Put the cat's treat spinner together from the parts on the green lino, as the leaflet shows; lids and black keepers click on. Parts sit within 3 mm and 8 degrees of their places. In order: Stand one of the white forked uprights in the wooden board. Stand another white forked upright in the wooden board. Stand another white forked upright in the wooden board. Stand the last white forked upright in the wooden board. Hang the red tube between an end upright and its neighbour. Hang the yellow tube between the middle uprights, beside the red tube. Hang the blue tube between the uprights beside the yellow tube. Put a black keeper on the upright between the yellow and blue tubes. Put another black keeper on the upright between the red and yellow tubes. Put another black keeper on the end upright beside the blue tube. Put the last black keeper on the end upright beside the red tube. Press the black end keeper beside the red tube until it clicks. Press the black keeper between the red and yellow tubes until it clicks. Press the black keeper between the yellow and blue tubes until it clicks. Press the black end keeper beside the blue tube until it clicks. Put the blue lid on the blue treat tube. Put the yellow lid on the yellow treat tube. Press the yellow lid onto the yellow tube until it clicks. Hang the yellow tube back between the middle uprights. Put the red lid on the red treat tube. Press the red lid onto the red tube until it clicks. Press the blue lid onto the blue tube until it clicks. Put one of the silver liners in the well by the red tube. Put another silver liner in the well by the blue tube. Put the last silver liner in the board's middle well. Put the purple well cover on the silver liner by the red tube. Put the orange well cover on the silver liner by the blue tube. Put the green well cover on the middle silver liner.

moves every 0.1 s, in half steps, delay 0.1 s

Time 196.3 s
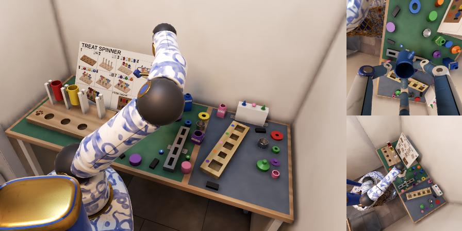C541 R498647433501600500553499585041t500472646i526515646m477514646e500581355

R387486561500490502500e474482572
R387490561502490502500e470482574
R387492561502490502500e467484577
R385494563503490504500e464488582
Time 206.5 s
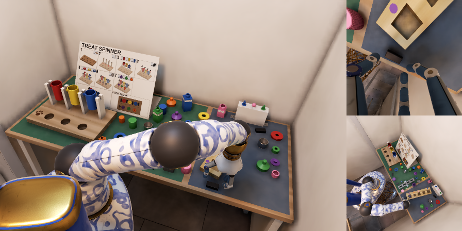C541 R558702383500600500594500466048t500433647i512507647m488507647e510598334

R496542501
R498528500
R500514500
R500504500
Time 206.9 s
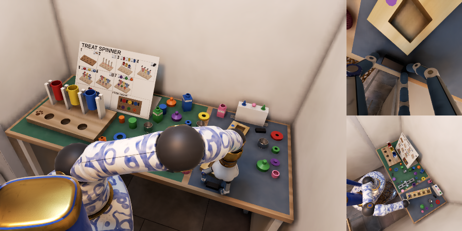C541 R558710383500600500594500465048t500432647i512507647m488507647e513600334

hold
hold
Rt500510501i498498500m503499500
hold
Rt500510501i498498500
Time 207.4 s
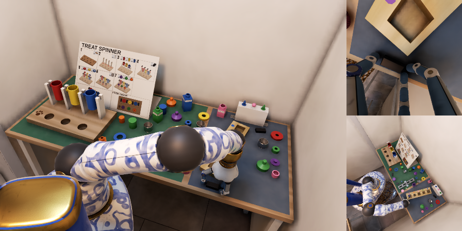C541 R558710383500600500594500465046t500434647i512507647m488507647e512600334

Rt500510500i497499500m503498500
Rt500510500i497499500m503498500
Rt500510500i497499500
Rt500510500i498498500m504497499
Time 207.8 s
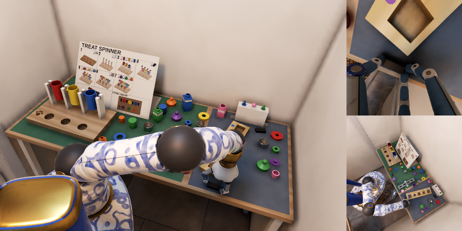C541 R558710383500600500594500465034t500446648i509506647m491506648e512600334

Rt500511500i498497500m504495498
Rt500510499i498495499m504494497
Ri497493498m503495497
Ri497493497
Rm502495498
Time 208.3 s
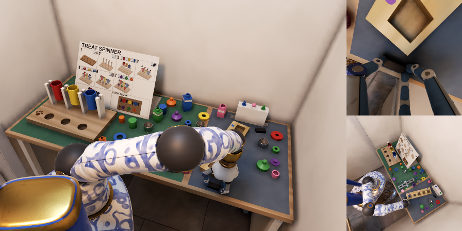C541 R558710383500600500594500465033t500448648i509507648m492507648e512600334

R500498500
R500484500
R496466501
R485440505500496500500
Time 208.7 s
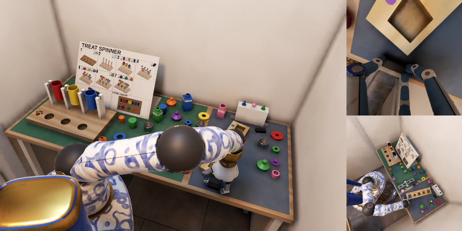C541 R558708383500600500594500465033t500448648i509506648m492507648e511598334

R469420509498492500500
R445414520498488500500
R422418528496484501500
R410422532496478501500
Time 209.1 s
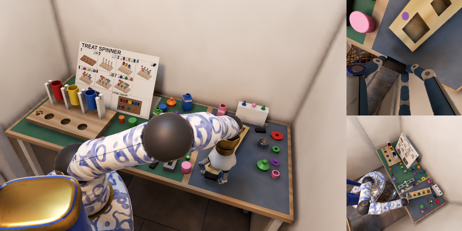C541 R552694385501600499595499470033t500448648i509506648m492507648e504590334

R407426537496476503500
R402436546496474503500
R400446552496472501500
R397458561494470501500e458468526
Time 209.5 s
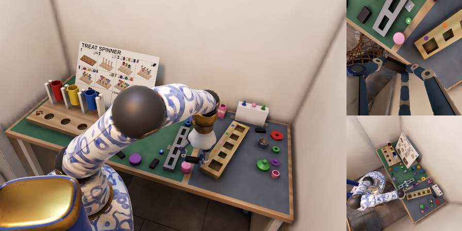C541 R530677395502600497599498489033t500448648i509506648m492507648e487575338

R398466565494468501500
R399474571496468501500
R397480573496466501500
R397484575496464501500
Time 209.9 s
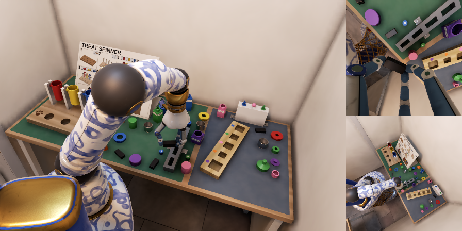C541 R510670408505600493599496511033t500448648i509506648m492507648e481570346

R398488577496464499500e495492554
R398490577496464499500e499494561
R398492579498464498500e500498569
R400494579498464498500e501502573
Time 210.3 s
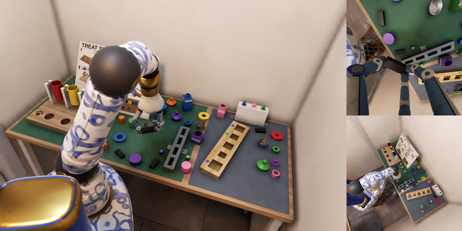C541 R492668421508599491594495533033t500448648i509506648m492507648e480568356

R400494579498462498500e502508581
R400494579498462498500e503512585
R398496579498464498500e502518591
R400496579499466496500e498524594
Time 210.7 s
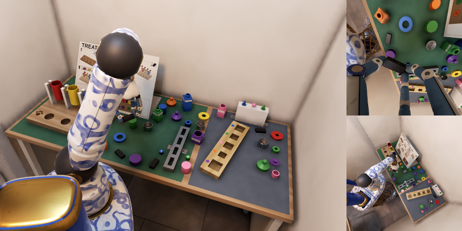C541 R472667438513599491582495557033t500448648i509506648m492507648e480569372

R400496579499466496500
R402494576499466496500
R400494577500468498500
R400494577502470498500
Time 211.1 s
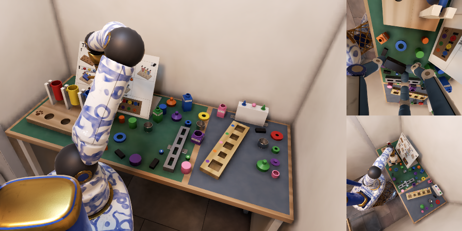C541 R449666456518598493563494577033t500448648i509506648m492507648e476577398

R402496576501470496500
R402496576501472496500
R402494576502476498500
R403494574502478498500
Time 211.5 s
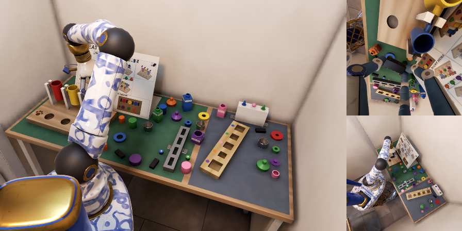C541 R432666471522597496548493587033t500448648i509506648m492507648e468585413

R409496569502480498500
R427506556502486500500
R450514541502492500500
R478512522
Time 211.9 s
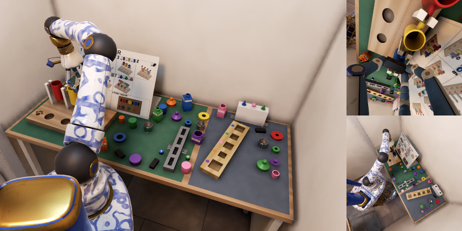C541 R412666486524597498536493593033t500448648i509506648m492507648e451597428

R493508507
hold
R502500500502498502500
hold
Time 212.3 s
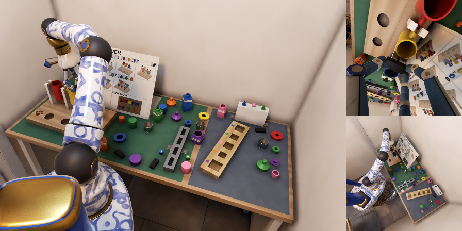C541 R410668488524597499535492593033t500448648i509506648m492507648e450598429

hold
hold
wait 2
R507502503502502498500
R513508504504502497500
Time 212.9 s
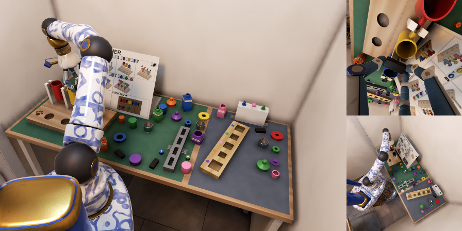C541 R410668488524597500534492594033t500448648i509506648m492507648e450598428

R511510502
R504510501502500500500
R500512500
R500514500e505510505
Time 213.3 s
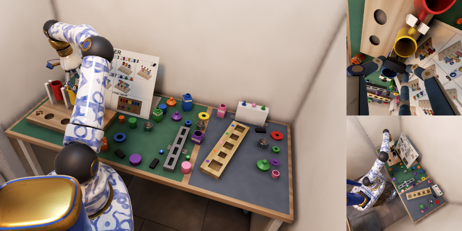C541 R412670488525597502535489593033t500448648i509506648m492507648e451598428

R500510500e510514508
R502506500e510512508
R506504501
R509502505
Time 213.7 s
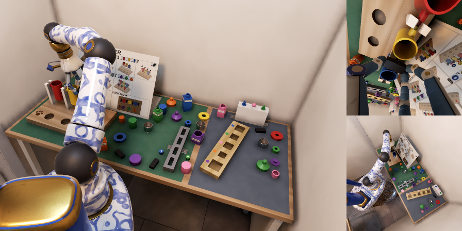C541 R412672488525597502535489593033t500448648i509506648m492507648e453600430

R507500503500500502500
R504500501501500506500
R506502499501500516500
R508504501500500524500
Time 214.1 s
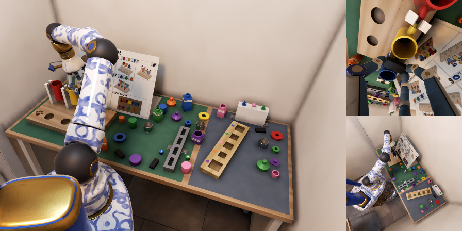C541 R413672489522598502535490593033t500448648i509506648m492507648e457600429

R508508501499500531500
R504510499499500529500
R502508500499500518500
R500504500
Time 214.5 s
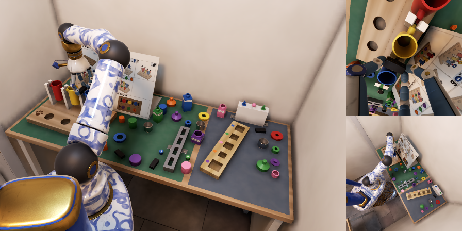C541 R414674489503600502537497593033t500448647i508506647m492506648e466601427

hold
hold
hold
R498490498501500496500
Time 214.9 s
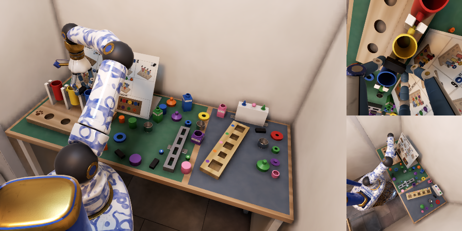C541 R414674489501600502537498593033t500448647i508506647m492506648e467601427

R494478499500500490500
R483474497499498474500
R475476494499498460500
R479484496500498467500
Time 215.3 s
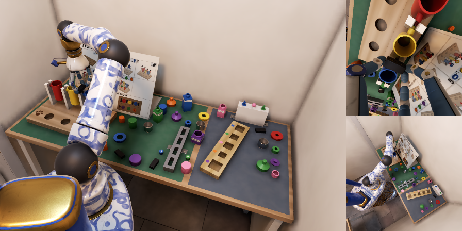C541 R413670488509600502536495593033t500448647i508506648m492506648e461599428

R489490498501500484500
hold
R500498498502500498500
hold
